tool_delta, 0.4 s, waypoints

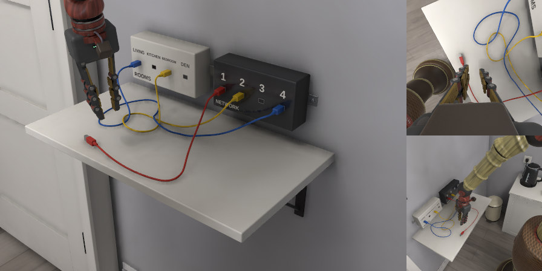R -210 480 1014, 6 99 15, 86 -13 49, 28. Camera 582, 0 48 88, 100 0 0

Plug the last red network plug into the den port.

R502468527519529486500
